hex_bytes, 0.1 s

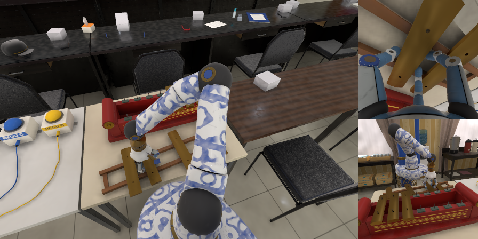R -163 723 362, -1 100 -1, -90 -1 -43, 52, tips 0 -50 146, 23 13 146, -22 13 146. Base. Camera 754, 0 75 66, 100 0 0

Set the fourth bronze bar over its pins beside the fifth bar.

8007FE809800800800FA58008AA7C075379A7788A779E772800800800
